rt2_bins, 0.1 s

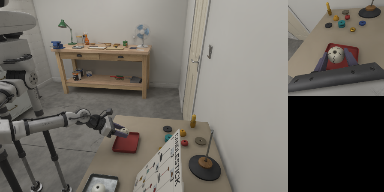R 743 -23 76, 73 37 -57, 46 -89 1, 50. Base. Camera 941 -685 617, -13 89 -44, 99 14 0

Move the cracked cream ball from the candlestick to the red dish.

0 130 128 120 128 128 128 161 128 128 128
